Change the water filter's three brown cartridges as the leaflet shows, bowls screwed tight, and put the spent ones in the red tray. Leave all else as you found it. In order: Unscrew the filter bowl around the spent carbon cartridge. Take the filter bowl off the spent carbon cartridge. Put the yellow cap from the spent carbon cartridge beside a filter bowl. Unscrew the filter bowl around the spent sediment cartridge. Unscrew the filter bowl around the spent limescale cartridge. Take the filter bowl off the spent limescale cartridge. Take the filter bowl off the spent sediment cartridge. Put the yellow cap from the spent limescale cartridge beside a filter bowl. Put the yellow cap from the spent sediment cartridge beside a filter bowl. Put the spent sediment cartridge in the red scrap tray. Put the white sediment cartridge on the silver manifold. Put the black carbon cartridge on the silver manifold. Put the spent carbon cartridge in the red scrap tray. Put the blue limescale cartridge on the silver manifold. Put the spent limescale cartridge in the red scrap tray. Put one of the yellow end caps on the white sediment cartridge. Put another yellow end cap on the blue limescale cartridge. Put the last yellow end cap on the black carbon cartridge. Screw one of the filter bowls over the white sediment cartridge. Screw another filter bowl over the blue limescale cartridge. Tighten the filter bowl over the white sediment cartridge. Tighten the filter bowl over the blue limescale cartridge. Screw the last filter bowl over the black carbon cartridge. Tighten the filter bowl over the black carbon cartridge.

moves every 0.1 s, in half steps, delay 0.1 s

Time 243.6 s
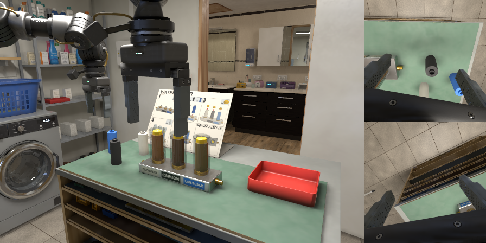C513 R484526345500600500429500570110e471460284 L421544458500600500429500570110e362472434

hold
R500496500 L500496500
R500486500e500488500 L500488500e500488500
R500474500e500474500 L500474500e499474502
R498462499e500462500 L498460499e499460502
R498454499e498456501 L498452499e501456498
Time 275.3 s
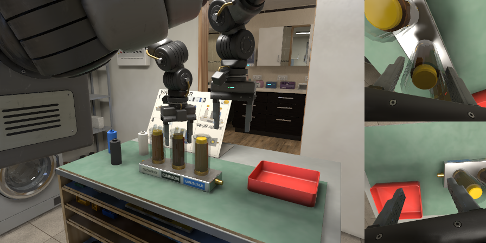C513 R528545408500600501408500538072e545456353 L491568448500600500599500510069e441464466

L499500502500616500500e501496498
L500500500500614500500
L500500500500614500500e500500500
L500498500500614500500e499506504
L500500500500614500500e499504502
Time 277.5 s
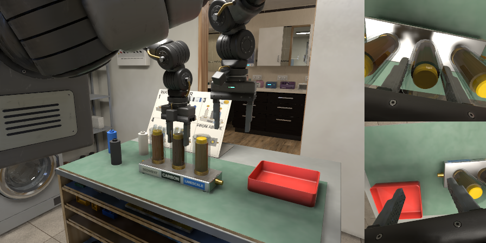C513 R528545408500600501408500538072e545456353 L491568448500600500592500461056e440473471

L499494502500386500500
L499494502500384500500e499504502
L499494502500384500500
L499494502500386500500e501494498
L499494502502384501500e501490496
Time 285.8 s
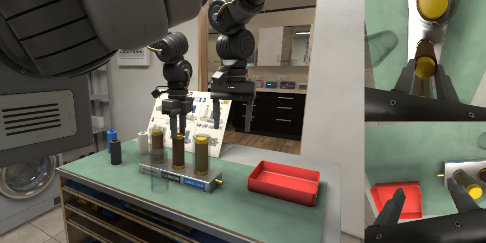C513 R528545408500600501408500538072e545456353 L491562448500600500563500577033e439464468

L497462495
L487458480
L474468460
L461482438e495478495
L453494423e500486492
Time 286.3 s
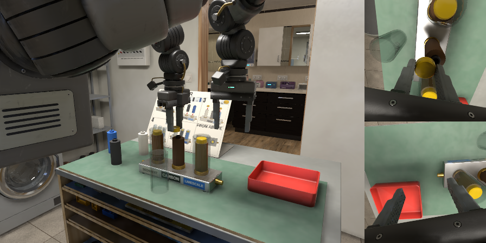C513 R528545408500600501408500538072e545456353 L486554441500600500563499577033e437458468

L451504420e508496488
L456510428e512504487
L468524450e513514491
L483532472
L494524492
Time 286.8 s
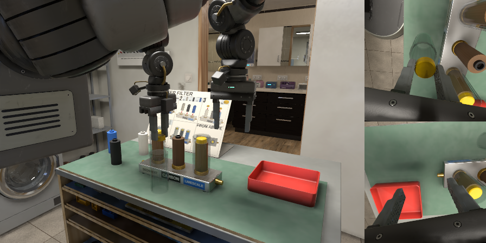C513 R528545408500600501408500538072e545456353 L477558425500600500563500577033e440460465

L498510499
hold
hold
L498516499
L498530501
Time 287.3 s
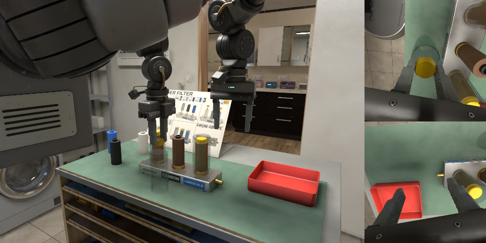C513 R528545408500600501408500538072e545456353 L477560425500600500563500577033e441462465

L499534502
L499526502500500500517
L500514500
hold
hold
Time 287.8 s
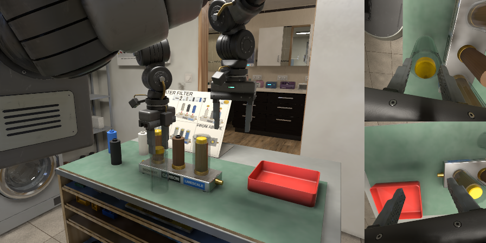C513 R528545408500600501408500538072e545456353 L477566425500600500563500577050e442466466

hold
hold
R500494500 L499494502500522500522
R500488500 L500488500500548500500
R498482501 L498480499500578500500e496466491
R497482503 L498472499500598500500e493456488
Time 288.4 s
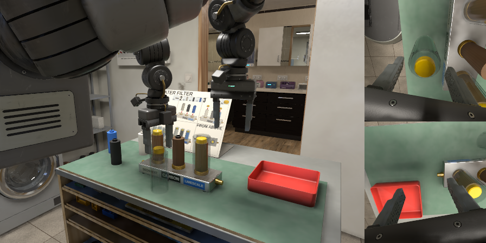C513 R528543409500600501408500538072e545454352 L477564425500600500579500561072e441463465

R493488511 L499464504500608500500e489450489
R487494517 L498460506500610500500e486454492
R482498526 L498458514500612500500e481450495
R479500532 L496462522500610500500e478452496
R475500537 L496468530500610500500e475456499
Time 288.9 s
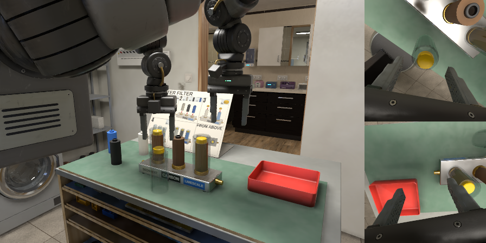C513 R526541413500600501408500538072e542453358 L476555427500600500595500467072e437450463

R475500537 L497476534500610500500e474464503
R475500537 L495484540500610500500e476472506
R477500539 L494490544500610500500e477476508
R477500539 L494494546500610500500e479478509
R475500537 L494498546500612500500e484482506
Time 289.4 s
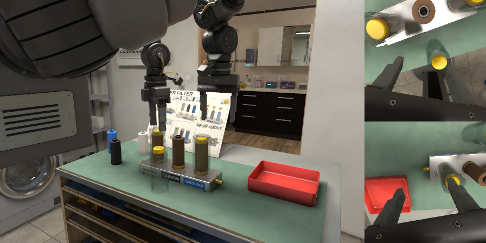C513 R519541423500600500408500538072e537453368 L475550437500600500524500403072e431442464

R475498537 L496500546500612500500e484484504
R475500537500498500500 L494500544500610500500e483500518
R478506535 L494498544500610500500e481514532
R478510533 L494500546500610500500e481512532
R482518528 L494502546500612500500e481514530
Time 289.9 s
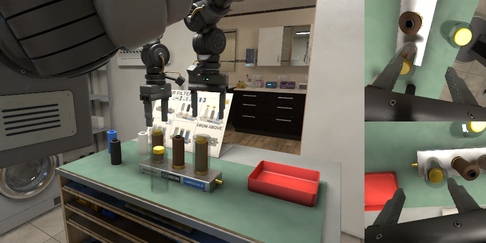C513 R513542432500600500407500538072e531454377 L474550449500600500431500428072e426442469

R486524521 L495500542500610500500e481518530
R492528512 L496498536500612500500e483514524
R496526507 L498500531500606500500
R499520504 L498500522502588501500
R499514502 L498500514502564501500
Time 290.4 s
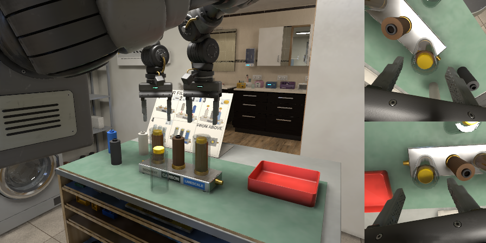C513 R510548437500600500407500538072e530459381 L472550459500600500401500516072e423444474

R498508499 L498500506500536500500
hold
hold
hold
R501520496 L500518500
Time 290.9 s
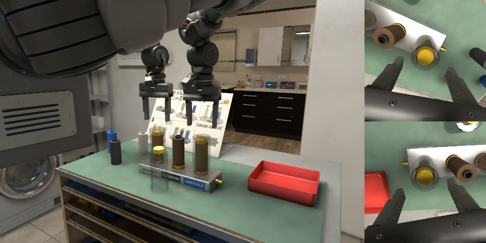C513 R510550437500600500407500538072e530460382 L472550460500600500407500538072e422443474

R499544496 L498542499
R501570496 L500570500
R502582501 L502582501
R499574502e500544515 L500574500
R498552499 L498552499e512552516
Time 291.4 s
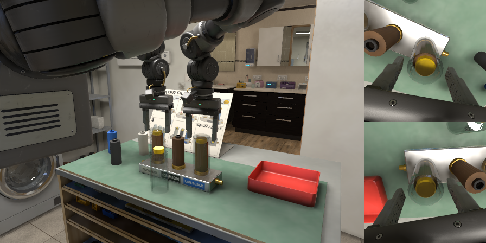C513 R510565436500600500407500538072e531471384 L472565460500600500407500538072e428455476

R498524499 L498526499e502536517
hold
hold
R501500498500500500475 L500500500500500500475
L500500500
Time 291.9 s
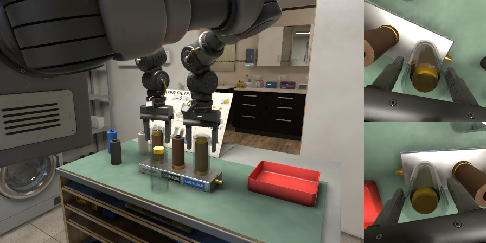C513 R510570436500600500407500538072e531473385 L472570460500600500407500538072e428459478

hold
hold
hold
hold
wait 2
R500500500501454498500 L500500500500454500500
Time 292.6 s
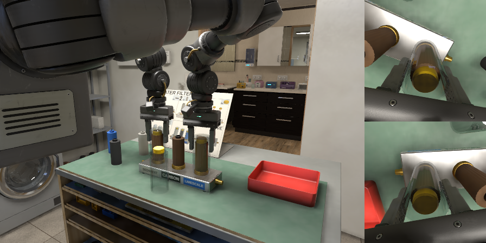C513 R510570436500600500407500538056e531473385 L472570460500600500407500538056e428459478

R500500500501408498500 L500500500500408500500
R500500500501384498500 L500500500502384501500
R500500500501382498500e486472506 L500500500502382501500
R500500500501384498500 L500500500500384500500
R500500500501384498500 L500500500500384500500
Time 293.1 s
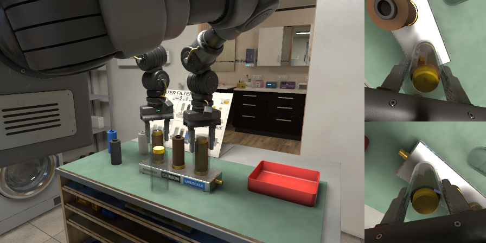C513 R510570436499600500415500447056e528467386 L472570460500600500415500447056e426465482

R500500500501386498500 L500500500500386500500e495516509
R498500499501386498500e493488502 L500500500500386500500
R498500499502384499500e502504499 L500500500500384500500
R498500499502386501500 L500500500500386500500
R498500499502384501500e502500499 L500500500500384500500
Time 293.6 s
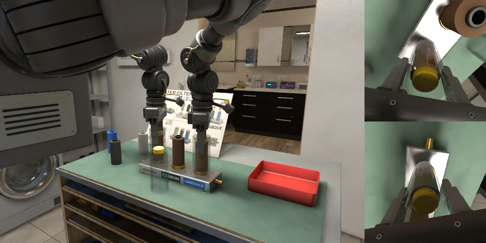C513 R510570436499600499503499400056e527465387 L472570460500600500503500400056e424471485

R498500499502386501500e500500500 L500500500500386500500
R498500499502386501500e502502499 L500500500500386500500
R499500498502386501500e505506497 L500500500500386500500
R499500498502384501500e505502497 L500500500500384500500e497514503
R499500498502384501500e503500497 L500500500500384500500e500500500
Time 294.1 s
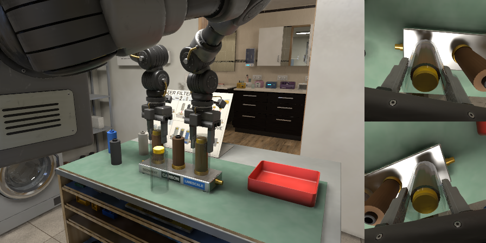C513 R510569436500600499588500452056e526465387 L472569460500600500588500452056e423476487

R499500498502384501500e501498498 L500500500500384500500
R499500498502386501500e503500497 L500500500500386500500e500498500
R499500498500384500500e503500497 L500500500500384500500e500496500
R501500498500384500500e508504494 L500500500500384500500
R501500498500384500500 L500500500500384500500e500498500
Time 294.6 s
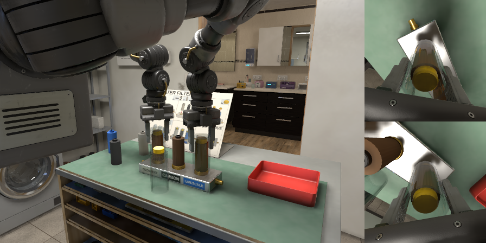C513 R510569436500600499585500552056e526465387 L472569460500600500586500552056e423476487

R501500498500386500500e503500497 L500500500500386500500e500496500
R501500498500384500500e503502497 L500500500500384500500e499500502
R501500498500384500500e505504495 L500500500500384500500e500496500
R501500498500386500500 L500500500500386500500
R501500498500394500512 L500500500500392500512
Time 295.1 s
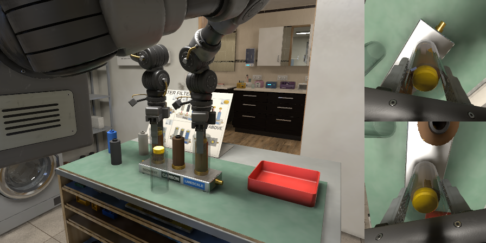C513 R510569436500600500499500600056e526464387 L472569460500600500499500600056e423476487

R501500498500432500500 L498500499500432500500e497508503
R502498501500482500500 L500500500500482500500
R502498501500544500500 L501500498500544500500
R500500500500590500500 L501498498500590500500
R500500500500610500500 L500500500500610500500e504476493
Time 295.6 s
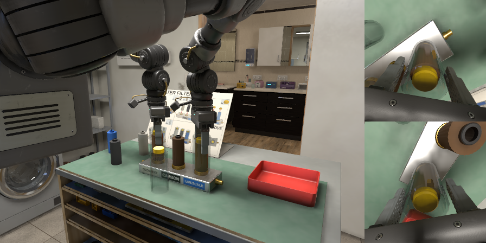C513 R510569436500600500501500600068e526464387 L472569460500600500501500600068e423475487

R500500500500614500500 L500500500500614500500
R500500500500616500500 L500498500500616500500
R499500498500616500500 L501498498500616500500
R500500500500616500500 L500500500500616500500e505476491
R500500500500614500500 L500500500500614500500
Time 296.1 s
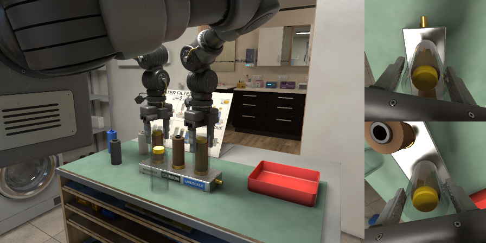C513 R510569436500600500587500550068e530471385 L472569460500600500587500550068e425470485

R500500500500614500500 L500500500500614500500
R500500500500616500500 L500500500500616500500e505476489
R498500499500614500500e505514497 L498500499500616500500
R500500500500614500500e500500500 L500498500500614500500
R500500500500616500500 L499498498500614500500
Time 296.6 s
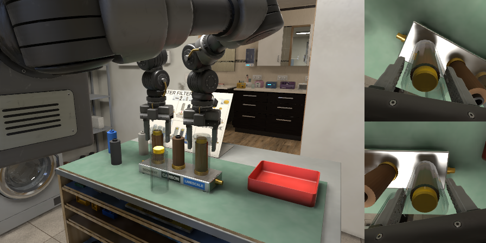C513 R510569436500600500587500450068e532476384 L472569460500600500587500450068e426464481

R498500499500614500500e500498500 L500498500500614500500e501492496
R498500499500614500500 L500500500500616500500
R499498502500614500500e498492501 L499500502500614500500e497504503
R500500500500614500500 L500500500500614500500
R500500500500614500500e500496500 L500500500500614500500e499502502
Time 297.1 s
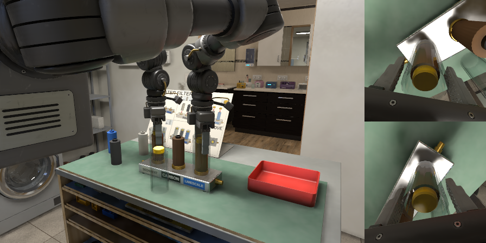C513 R510569436500600500500500400068e532476384 L472569460500600500500500400068e427462481

R501500498500614500500e500498500 L500500500500614500500e500500500
R500498500500616500500e498494501 L500500500500614500500
R498500499499614502500e500500500 L500500500500614500500e500502500
R500500500499616502500e502504499 L500498500500616500500
R500500500500614500500e500500500 L498500499499614502500e499506504
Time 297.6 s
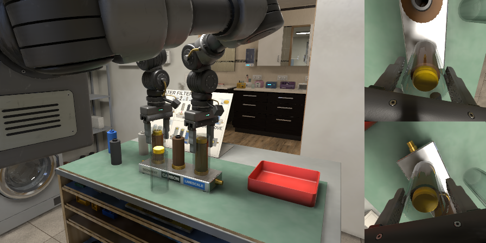C513 R510569436500600500414500449068e532476384 L472569460500600500414500449068e427462480

R500500500500614500500e500500500 L500498500500616500500
R501500498500614500500e498496501 L500500500500614500500
R501500498500608500479 L500500500500606500479
R499500498500568500500 L499500498500568500500
R500500500
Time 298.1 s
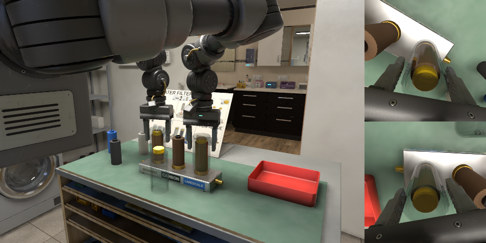C513 R510569436500600500407500537057e533477384 L472569460500600500407500537067e428459478

hold
hold
hold
hold
R502498501500452500500e495486503 L500500500500452500500
R502498501500406500500 L500500500500406500500
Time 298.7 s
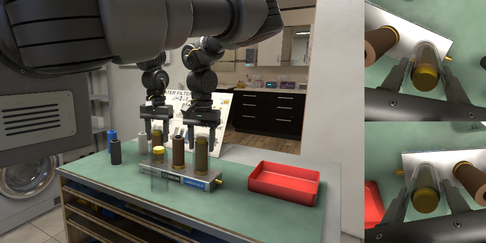C513 R510569436500600500404500527056e532476384 L472569460500600500404500527056e428460479

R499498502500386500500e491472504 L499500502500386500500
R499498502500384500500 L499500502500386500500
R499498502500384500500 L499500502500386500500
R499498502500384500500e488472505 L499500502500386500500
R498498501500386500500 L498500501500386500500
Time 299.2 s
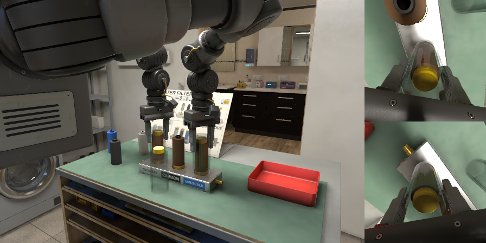C513 R510569436500600500428500430056e530470385 L472569460500600500428500431056e426466483

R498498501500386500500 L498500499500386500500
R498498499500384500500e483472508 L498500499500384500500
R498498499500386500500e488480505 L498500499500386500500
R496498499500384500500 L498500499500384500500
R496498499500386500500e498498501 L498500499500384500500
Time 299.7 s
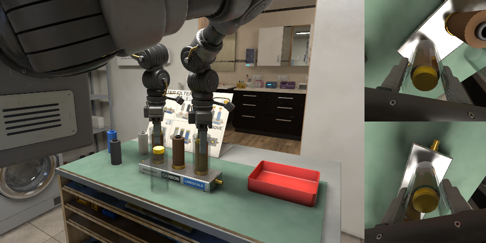C513 R511569436499600500524500403056e527464387 L472569460500600500524500403056e424472486

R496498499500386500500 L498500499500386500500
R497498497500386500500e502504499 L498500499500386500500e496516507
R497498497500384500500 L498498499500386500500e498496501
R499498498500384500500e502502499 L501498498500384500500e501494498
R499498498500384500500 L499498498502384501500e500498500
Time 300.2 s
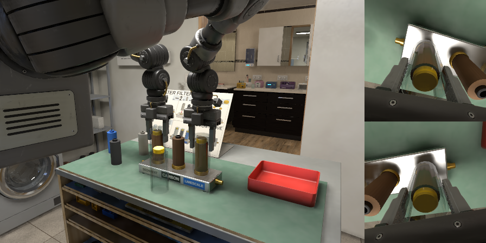C513 R510569437500600499596500471056e526464387 L472569461500600499596500471057e423475487

R499498498502386501500e505502497 L499498498502384501500e501496498
R499498498502384501500e505504497 L499498498500386500500
R499498496502384501500e505504497 L499498498502386501500e502498499
R501498496502386501500e501498498 L501498498500384500500e503494497
R501498498502386501500e503500497 L501498498500384500500
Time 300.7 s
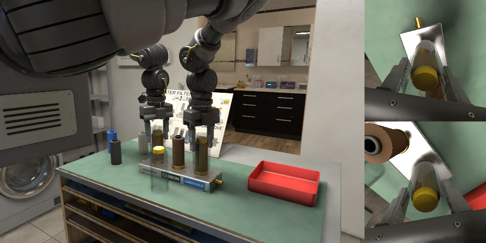C513 R510569436500600499573500569056e526464387 L472569461500600500573500569057e423475487

R501498498502386501500e505504497 L501498498500386500500e503496497
R501498498500384500500e503498497 L501498498500384500500
R501498498500386500500 L501498498500386500500
R502498499500392500511 L501498498499392502512e502514501
R502498499500432500500 L502498501499432502500
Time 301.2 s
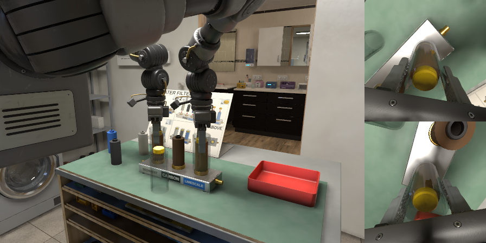C513 R510569436501600500480500598056e525462388 L472569460500600500480500598057e423477487

R502500501500484500500 L502498501500482500500
R500500500499544502500 L501500498500542500500
R500500500500588500500 L500500500500590500500
R500500500500612500500 L498500499499612502500
R500500500500616500500 L498500499500616500500e507476489
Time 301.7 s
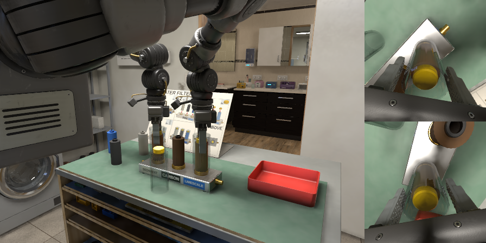C513 R510568436500600500522500598067e527465387 L472569460500600500522500598069e423475487

R501500498500614500500 L500500500500614500500
R501500498500614500500 L501498498500614500500
R500500500500614500500 L500498500500614500500
R498500499500614500500 L500500500500616500500e505474489
R500500500500614500500 L500500500500614500500
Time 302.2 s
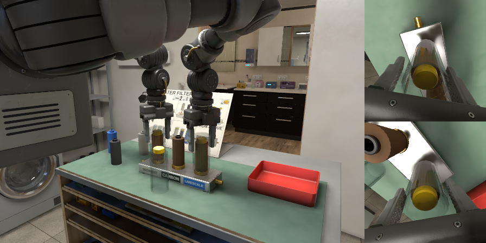C513 R510568436500600500595500531067e531472385 L472569460500600500595500530069e425469484

R500500500500614500500e510520494 L500498500500614500500
R500500500500614500500 L500498500500614500500
R498500499500614500500e499506502 L500500500500614500500
R498500499500614500500 L498500499500614500500e509476484
R500500500500614500500e498498501 L500498500500614500500e505484491
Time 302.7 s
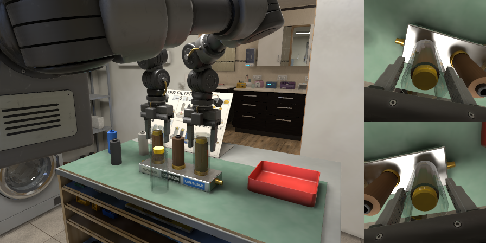C513 R510568436499600500574500433067e532476384 L472569460500600500574500433069e426463481

R501500498500614500500e500500500 L500500500500614500500
R500498500500614500500e498494501 L500500500498614499500e498498501
R500500500500616500500e498498501 L498500499498616499500e496504505
R500500500500616500500e500502500 L498500499500614500500
R498500499500614500500e500500500 L500500500501614498500e497502503
